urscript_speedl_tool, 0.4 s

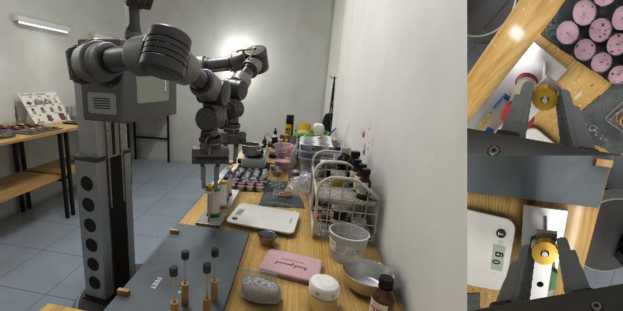R -63 322 924, 0 100 0, -99 0 -14, 26. L -1 320 1223, 0 100 0, 96 0 27, 26. Base. Camera 461, 1 24 97, 100 -4 0

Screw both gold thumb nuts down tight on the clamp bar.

speedl(in_tool([0.000, 0.000, 0.000, -0.01, 0.00, 1.93]), a=5) # right
rq_move(255) # right
speedl(in_tool([0.000, 0.000, 0.002, 0.00, 0.01, 2.00]), a=5) # left
rq_move(255) # left
set_base([0.000, 0.000, 0.000])
